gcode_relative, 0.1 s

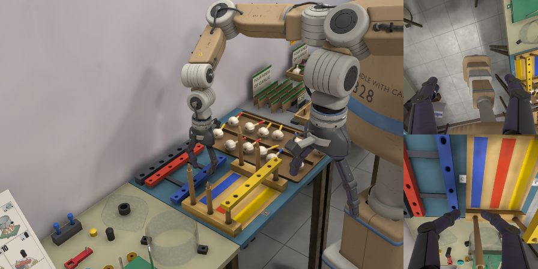R 323 -460 119, 11 3 -99, -25 97 0, 39, tips 0 -28 146, 0 27 146. L 399 92 430, 0 0 -100, 0 -100 0, 126, tips 0 75 146, 0 -74 147. Base. Camera 917 537 994, -43 -72 -54, -82 56 -8

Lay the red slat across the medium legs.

T1 G91 G1 X-1.7 Y-21.7 Z-7.5 A0.2 B-0.9 C0.0 S38.2
